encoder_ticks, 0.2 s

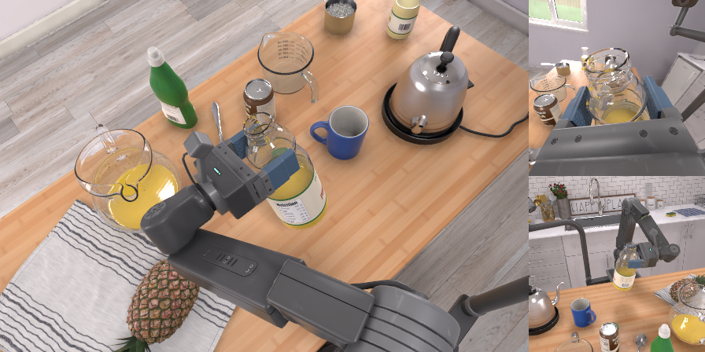R joints -14 13 115 -77 108 -69, 362 -93 273, -14 -99 2, -94 14 32, 74. Camera 146 100 762, 35 -28 -89, -72 -69 -7
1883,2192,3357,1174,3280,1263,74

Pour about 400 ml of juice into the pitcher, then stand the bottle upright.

1916,2169,3395,1192,3299,1343,64
